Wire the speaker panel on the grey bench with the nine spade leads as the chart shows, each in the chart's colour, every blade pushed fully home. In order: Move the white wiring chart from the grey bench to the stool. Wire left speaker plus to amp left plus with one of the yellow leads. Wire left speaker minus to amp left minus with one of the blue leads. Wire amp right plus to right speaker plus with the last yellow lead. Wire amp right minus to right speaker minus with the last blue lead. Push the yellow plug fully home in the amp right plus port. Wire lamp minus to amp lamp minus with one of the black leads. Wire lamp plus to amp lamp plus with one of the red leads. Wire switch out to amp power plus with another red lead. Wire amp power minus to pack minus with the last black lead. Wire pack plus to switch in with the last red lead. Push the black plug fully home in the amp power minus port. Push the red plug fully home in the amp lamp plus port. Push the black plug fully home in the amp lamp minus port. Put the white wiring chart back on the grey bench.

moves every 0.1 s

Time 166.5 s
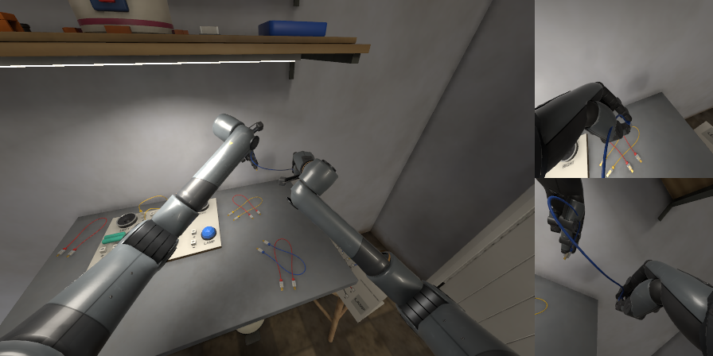C535 R527592388499586550499450586000t517537624i524553626m506542621r486543556e579606283 L487592403542591500530486406000t513463623i524449624m506455564r486458557e436583306 E500536

R497500501 L497500500 B519501564
R498500500 L498500499 B522501569
B523502575
R499500500 L499500500 B524502578
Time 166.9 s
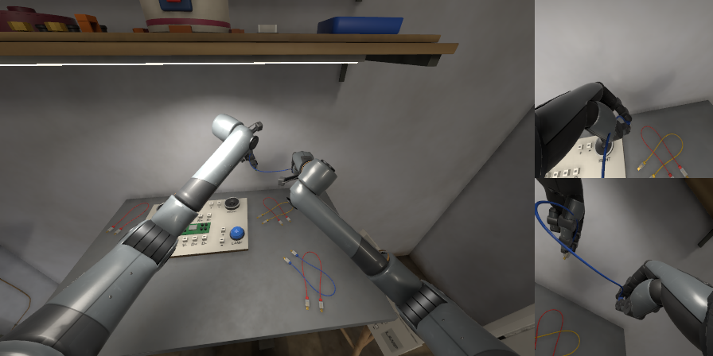C535 R527592389499586550499450586000t517537624i524553626m506542621r486543556e579606283 L487592403542591500530486406000t513463623i524449624m506455564r486458557e436583306 E500536

B524502578
B524502574
L500499499 B522502572
B520502564
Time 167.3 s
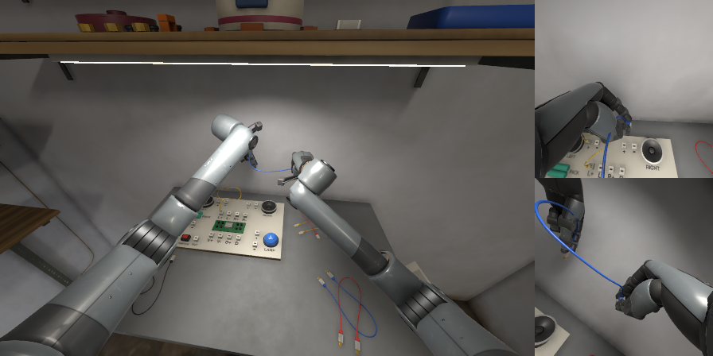C535 R527593388500587550499450587000t517537624i524553626m506542621r486543556e578606286 L487592403542591500530486406000t513463623i524449624m506455564r486458557e434583304 E500536

B518501556
R501499499 L501499499 B514501544
L502499499 B510501533
R503499498 L503498498 B507501522
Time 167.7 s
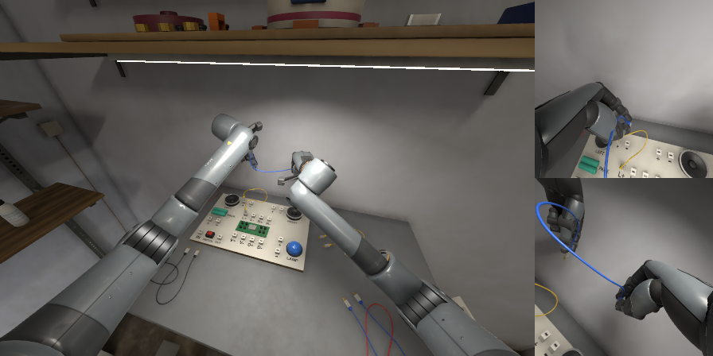C535 R527593388500587550499450587000t517537624i524553626m506542621r486543556e580605283 L487593403542591499530485406000t513463623i524449624m506455564r486458557e437583305 E500536

B504500510
R502499499 L503499499
hold
R501500499
